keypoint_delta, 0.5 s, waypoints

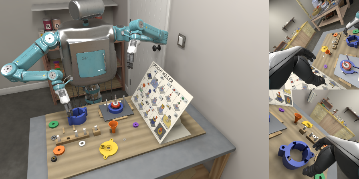R -387 774 933, 6 100 4, 42 1 -91, 76, tips 15 1 124, 23 92 125, 6 92 125. L -12 523 1064, 0 100 0, 14 0 99, 68, tips 15 -5 124, 23 -88 126, 7 -88 125. Base. Camera 881, 1 55 83, 100 -1 0

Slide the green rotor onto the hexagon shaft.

R415544466487500494478499490t500500500i500500500m500500500 L500500500501500504499500495t500500500i500500500m500501500 B500500500
